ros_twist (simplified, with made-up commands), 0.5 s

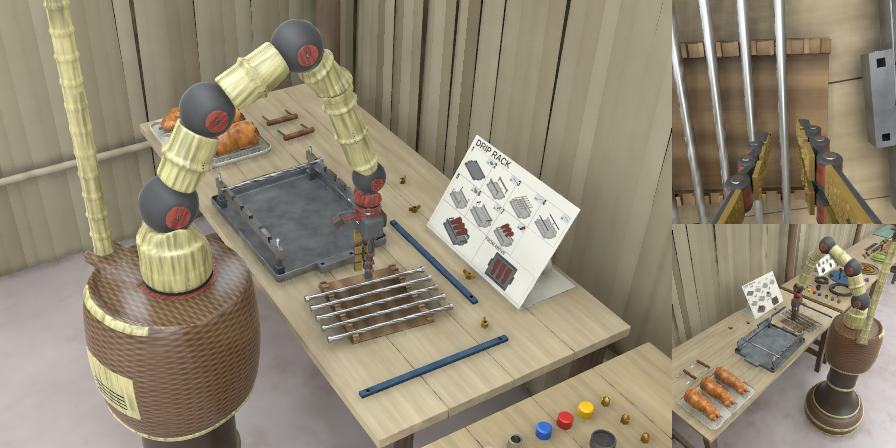R 492 -177 75, -1 1 -100, 45 89 0, 27. Base. Camera -868 -1258 1462, 61 53 -58, 66 -75 0

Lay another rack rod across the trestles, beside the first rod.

twist: {linear: {x: -0.001, y: -0.002, z: -0.002}, angular: {x: 0.00, y: 0.00, z: 0.00}}
gripper: {position: 0.027}
cmd_vel: {linear: {x: 0.000, y: 0.000}, angular: {z: 0.000}}
